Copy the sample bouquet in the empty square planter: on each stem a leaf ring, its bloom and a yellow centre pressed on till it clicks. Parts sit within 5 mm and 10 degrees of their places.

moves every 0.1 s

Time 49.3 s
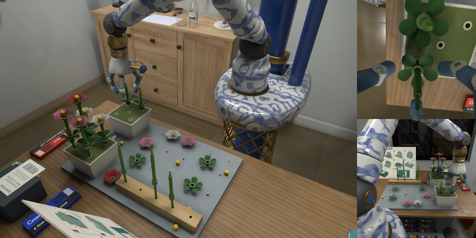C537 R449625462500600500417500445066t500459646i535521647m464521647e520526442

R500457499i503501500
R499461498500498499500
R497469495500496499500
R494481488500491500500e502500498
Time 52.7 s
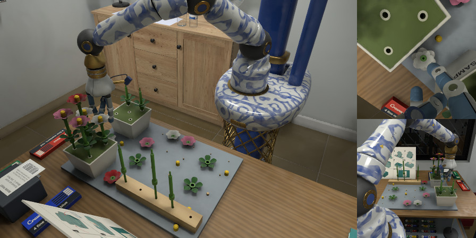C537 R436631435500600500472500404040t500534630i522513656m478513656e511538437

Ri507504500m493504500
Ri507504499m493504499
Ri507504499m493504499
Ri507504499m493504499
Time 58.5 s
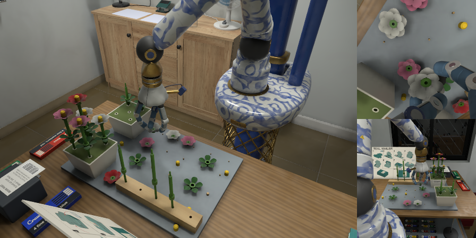C537 R480632420500600500461500408052t500534630i530516648m470516648e543519433

R517522478500505500500
R511530486
R505534494
R501531498
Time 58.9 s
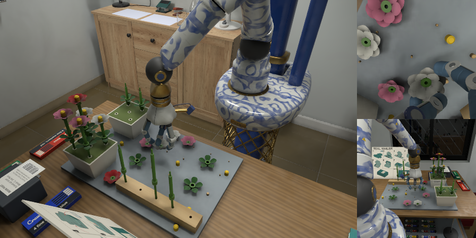C537 R485643414500600501457501410052t500534630i530516648m470516648e541525426

R500524499
R501517500499500500500
R501512500
R500506501
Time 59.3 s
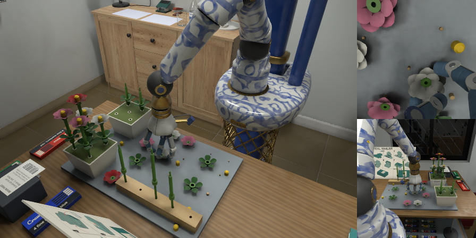C537 R485653414500600500457500410052t500534630i530516648m470516648e537529424

hold
R500500500
hold
hold
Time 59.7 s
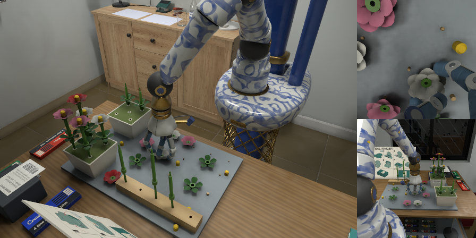C537 R485654414500600500457500410052t500534630i530516648m470516648e537529424

hold
Ri505503500m495503500
hold
Ri505503501m495503501
Ri504502500m496503500
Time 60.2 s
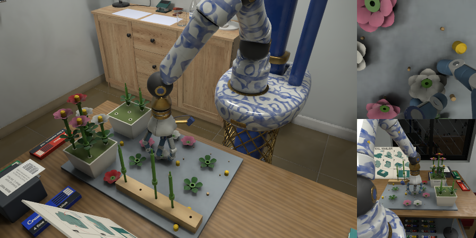C537 R485654414500600500457500410060t500534630i535519649m465519648e537529424

Ri502502499m497502499
Ri502502499m498502499
Ri502502499
Ri501501499
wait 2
R500491500e506497500
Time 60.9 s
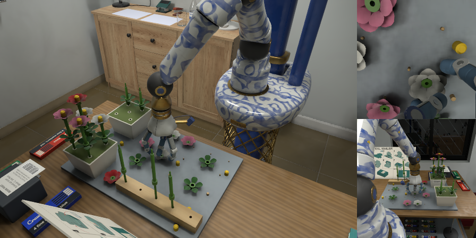C537 R485654414500600500457500410063t500534630i537521647m463521647e537529424

R500483500
R500481500
R500485501
R499491500
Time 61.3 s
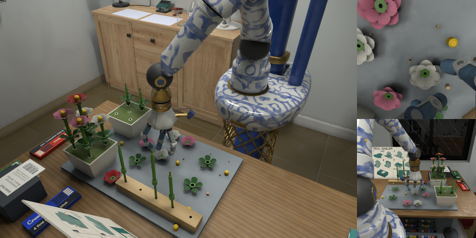C537 R485647414500600500457500410063t500534630i537521647m463521647e541525426

R500497500
hold
hold
Rt500499501i501501500m499501500
Rt500485511i505503501m495503501
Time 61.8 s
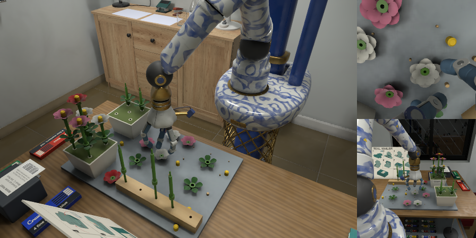C537 R485646414500600500457500410063t500533631i537521647m463521647e541525426

Rt500455524i516510502m484509502
Rt500425524i524514501m475514501
Rt500407507i525514499m475515499
Rt500427493i520511497m480512497
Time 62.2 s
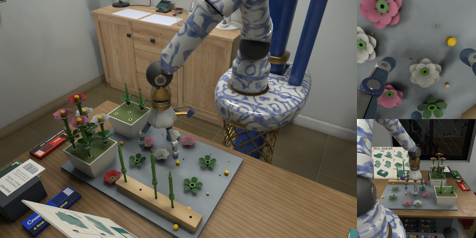C537 R485646414500600500457500410118t500444656i563536648m437537649e541525426

hold
hold
Rt500495498
hold
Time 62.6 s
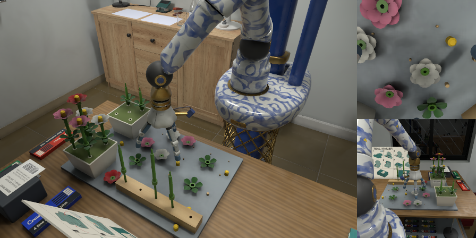C537 R485646414500600500457500410142t500418647i571541646m429541647e541525426

hold
R499489499t500504500i497499500m502499500
R497478496500499500500t500510500i492496500m507496500
R493474490500496500500t500512500i489494500m510494500
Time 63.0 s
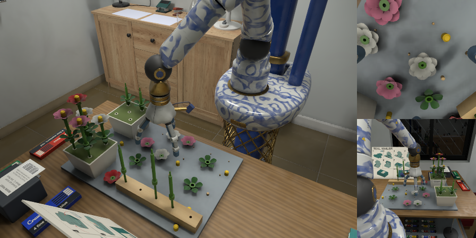C537 R484640412500600500458500409135t500424647i565538647m434538647e543523428

R488474484501493500500t500510500i490494500m509494500
R483474478500490500500t500507500i490494500m509495500
R480474473500489500500t500506500i490494500m509495500
R477474470500488500500t500505500i490494500m509495500e492510492
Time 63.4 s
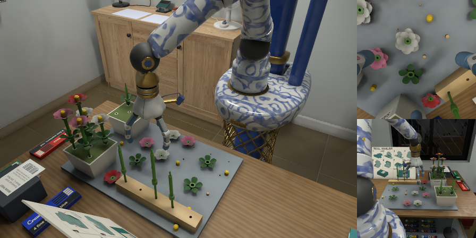C537 R476628402500600500473500404110t500435647i552530647m446531647e542523428

R476474468500487500500t500506500i490494500m509495500e490512491
R477473468500486500500t500507500i490494500m509495500e486513492
R476473468500487500500t500508500i490494500m510494500e483515493
R477474469499487500500t500508500i490494500m510494500e481518493
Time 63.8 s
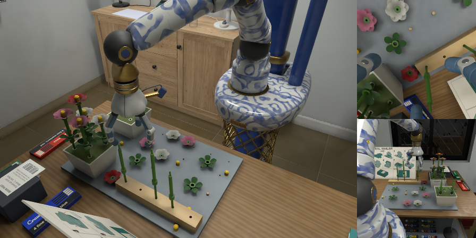C537 R466616388500600501493501400086t500443647i541523647m457525647e536530424

R478475471499487500500t500508500i490494500m510494500
R482480477499490500500t500509500i489494500m510494500
R488487484499494500500t500508500i489494500m511494500
R494494492499497500500t500511500i489494500m511494500
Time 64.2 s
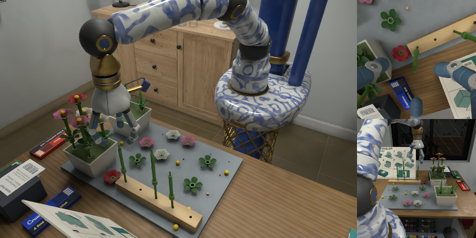C537 R459608379500600501506501400060t500454647i528516647m469518647e528538422

Rt500512500i494496500m511494500
Rt500513500i495497500m505497500
R500500500t500513500i496498500m505497500
Rt500505499i498499499m503498499
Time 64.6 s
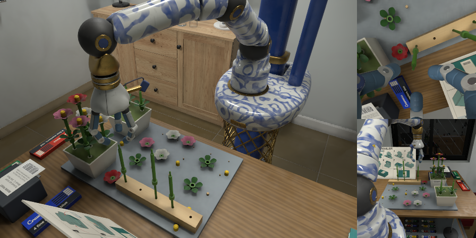C537 R459608379500600500507500400038t500470647i522512647m477513647e527538422

Rt500504498i493496497m509495497
Rt500504500i499500500m502499500
hold
Rt500504500m498501501
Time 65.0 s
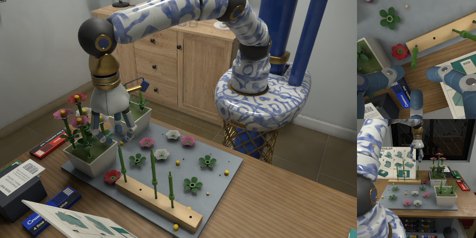C537 R459608379500600500507500400032t500475647i520512646m480512647e527538422

Rt500502499i498499499m502499499
Rt500502500i501500500m499500500
hold
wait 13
R499508502t500501500i499500500m501500500
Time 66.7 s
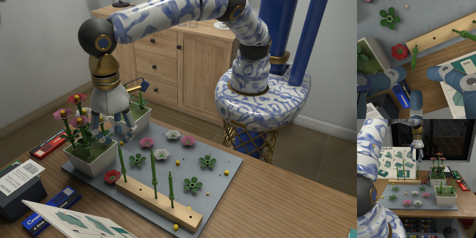C537 R459608379500600500507500400031t500477647i521512646m479512647e527538422

R498516503t500504498i495497498m505497498
R499521503t500502500i499499500m502499500
R500522502t500502500i499499500m502499500
R500519501t500504499i496498498m504498498
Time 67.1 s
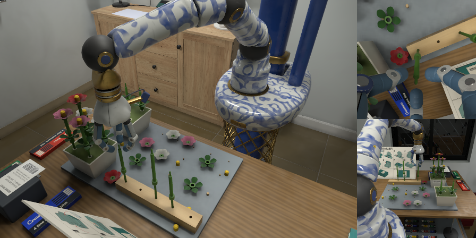C537 R459618380501600500506500400025t500479646i518510646m482510646e527539421

R500516500t500501500i500500501m501500500
R500509500t500503499i496498499m504498499
Rt500498501i501501502m498501502
hold
Rt500498501m498501501
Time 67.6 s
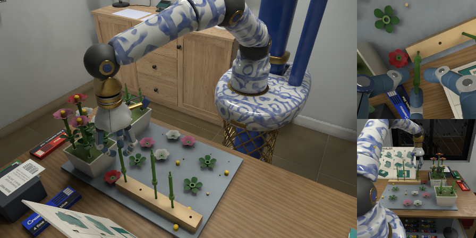C537 R458621380500600500506500400022t500481646i516510646m484509646e527540420

Rt500502500i498499500m502499500
Rt500505500i495497500m504497500
Rm504497500
Rt500504500i495497500m504497500
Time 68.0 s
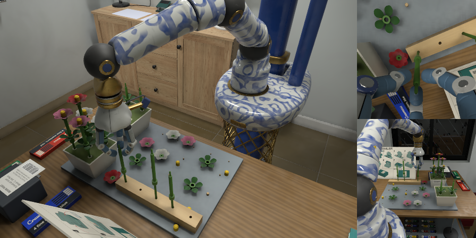C537 R458621380500600500506500400015t500484646i513508647m486507647e527540420

Rt500505500i495497500m505498500
Rm504498500
Rt500505498i493496496m507496496
Rt500502500i499499499m501499499
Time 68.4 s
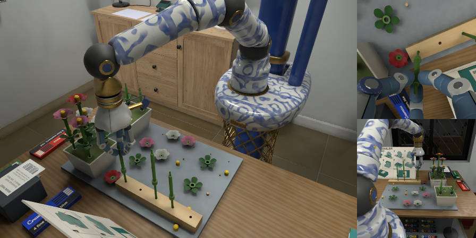C537 R458621380500600500506500400005t500489646i509505646m490505646e527540420

Rt500502499i496498498m504498498
Rt500505498i493496497m508496497
Rt500508496i489493494m511494494
Rt500507497i491494495m510495495
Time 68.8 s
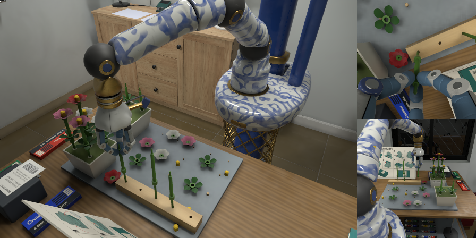C537 R458621380500600500506500400004t500489646i508505646m491505646e527540420

Rt500506497i492495496m508496496
Rt500505498i494496497m507497497
Rt500504498i494497497m506497497
R500498500t500503498i496497497m505498497
R500487500t500502499i496498498m504498498
R500474500i497498498m503499498
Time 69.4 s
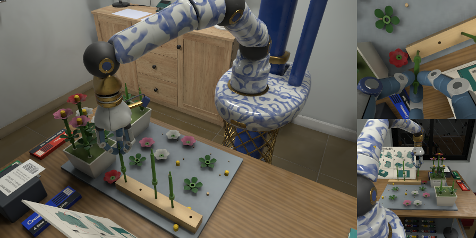C537 R458618380500600500507500400005t500489646i509505646m491505646e527540420

R500461501t500504498i495497497m505498497
R500452501
R501450505
R502455511t500505498i494496497m507497497e504488508
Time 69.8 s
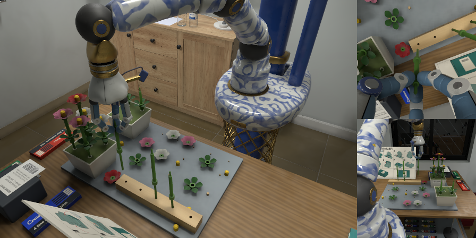C537 R459599380500600500507500400005t500489646i508505646m491505646e527535424

R504465524t500506497i493495496m508496496
R506477536i492495496
R508490544m507496496
R507500548i493496496
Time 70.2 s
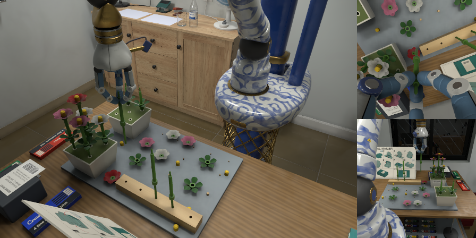C537 R461588395500600499507499400004t500489646i508505646m491505646e534524432

R503506551
R499509551t500505498m506497497
R493509550i494496497
R486509549
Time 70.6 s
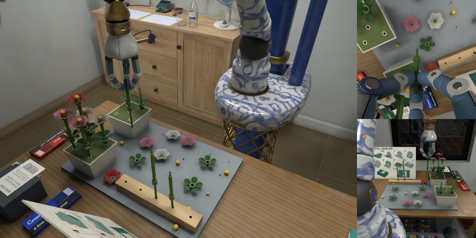C537 R461592417500600499507499400004t500489646i508505646m491505646e537516442

R479509547t500504498e488502508
R474509545i495496497
R471509543m505498498
R471508540t500503498i496497497m504498498
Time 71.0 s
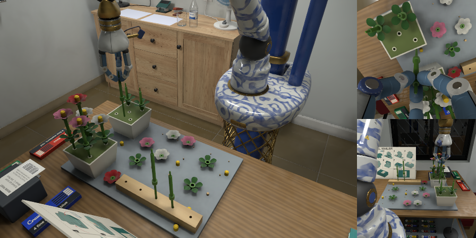C537 R450596437501600499507499400005t500489646i509505647m491505646e529518446

R476506532
R484504522i496497498
R492502511t500505498i494496497m506497497
Rt500507497i492495496m508496496
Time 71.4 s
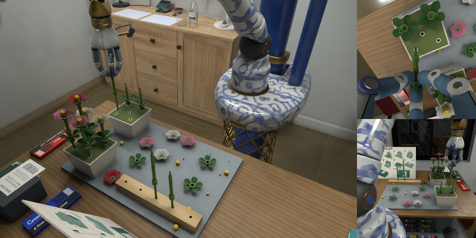C537 R443598448501600499507499400005t500489646i509505646m491505646e522521449

Ri492495495
Rt500506497
R500500500i493496496m507497496
R499502499t500505498i494496497
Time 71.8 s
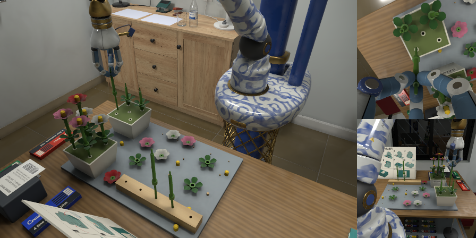C537 R443598448500600500506500400004t500490646i508505646m491505646e523521449

R498503498m506497497
R497504498
R498505498500500501500
R499505499t500504498i495496497m505497497
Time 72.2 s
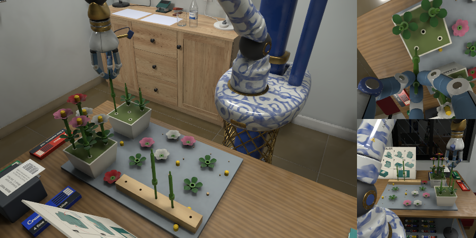C537 R442600447500600500506500400004t500489646i508505647m491505646e522522448

R500505500m505497498
R499505500t500503498i496497497m504498498
R500505500
R500505500i496497498
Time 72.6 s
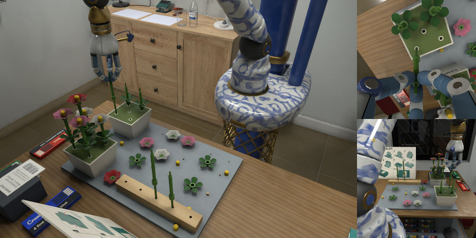C537 R441602447499600500506500400005t500489646i509505646m491505646e521522448

R500505500t500505498i494496497m506497497
R500505500t500506497i492495496m507496496
R500505500m508496496
R500505500m507496496
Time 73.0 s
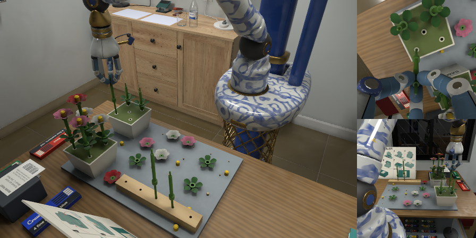C537 R441605447499600500506500400004t500489646i508505646m491505646e521523447

R500505500i493496496
R500505500
R500505500
R500505499
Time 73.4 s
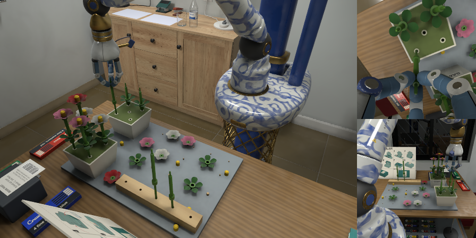C537 R441607447499600500506500400004t500489646i508505646m491505646e520523447

R500505499t500505498
R500505500
R501506501
R501506500i494496497m506497497
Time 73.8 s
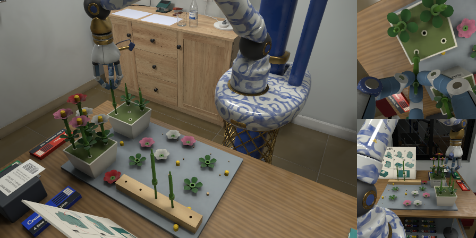C537 R441610447499600500506500400004t500489646i508505646m491505646e520524447

R500504500
R499502500t500504498i495496497
Rm505498497e499502497
R500500500i495497497m505498498
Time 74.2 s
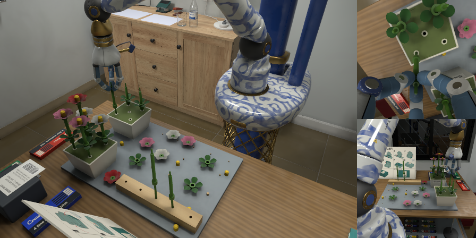C537 R441611447499600500506500400004t500489646i509505647m491505646e519525446

hold
Rt500503498i497498498m503498498
Rt500501499i499499499m501499499
R500499500t500499500i501500500m499500500
Rt500499500m499501500
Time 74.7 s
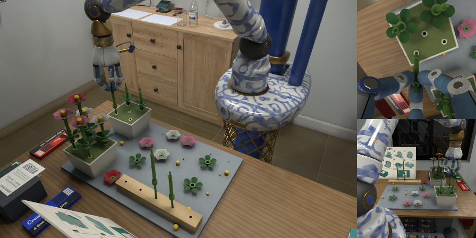C537 R441611447499600500506500400006t500488646i509505647m490505646e520525446

Rt500498500i502501500m498501500
Rt500497500i502501500m498501500
Rt500494500i506504500m495503500
Rt500489500i510506500m491506500
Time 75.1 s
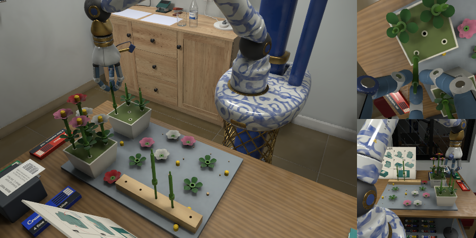C537 R441611447499600500506500400011t500486646i511506647m488506646e520525446

R500498500t500485500i514508500m487508500
R500487500t500483500i516509500m484509500
R501477500t500482500i517510500m483510500
R503474499i513508500m487508500
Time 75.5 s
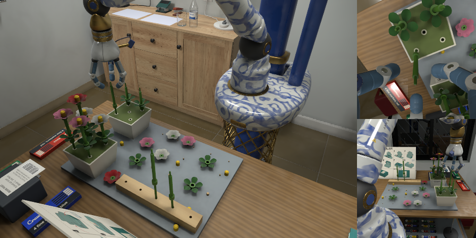C537 R441607447499600500506500400046t500468646i526515647m474515646e521523447

R504478496
R509491490500502499500
R516505484500504499500
R523515476500506500500
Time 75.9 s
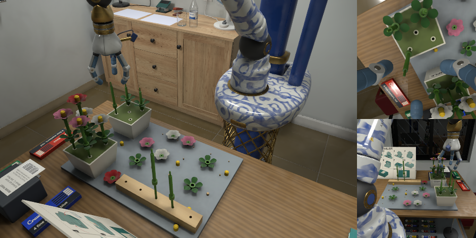C537 R446601443500600500503500400068t500458646i537521647m464521646e525520446

R530521469500507500500e521495486
R532523466500508500500e521496484
R532523467500508500500e520497486
R533524467500508499500
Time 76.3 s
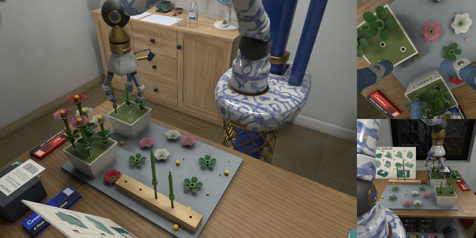C537 R459611428499600500492500400068t500458646i537521647m464521646e534518440

R534524466499508499500
R533523466499508500500
R533523467500508500500
R533524467500507499500
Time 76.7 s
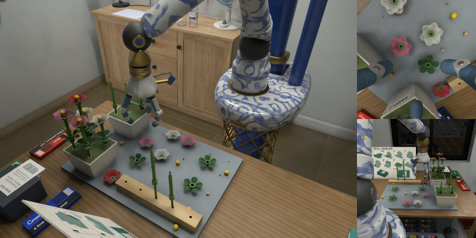C537 R474622413500600500479500402068t500458646i537521647m464521646e542519434

R533524466500507499500e516508481
R533523466500508500500e517509480
R533524467500508500500e516510481
R532524467499508500500e516511481
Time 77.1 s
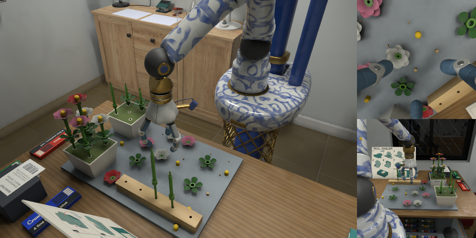C537 R488633398500600500467500405068t500458646i537521647m464521646e549523426

R533523467499508500500
R534523467500508500500
R531522469500507500500
R525518474499505499500
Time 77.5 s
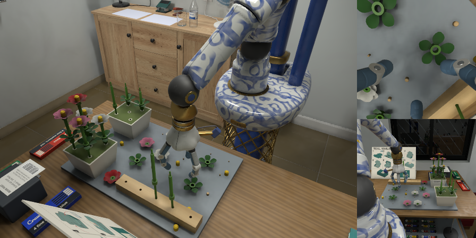C537 R503643384500600501456501410068t500458646i537521647m464521646e556529417

R517513482499504500500
R508506491
R503501497
hold
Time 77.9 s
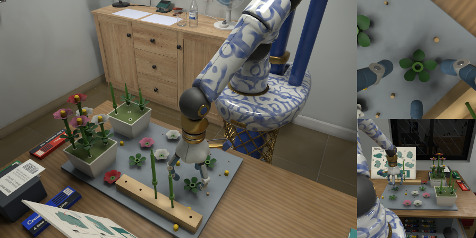C537 R507647379500600500453500412068t500458646i537521647m464521646e558532415

hold
R500501499500504499500t500502500i498499500m502498500
R501503498500507499500t500504500i496497500m504497500
R502504497500511500500
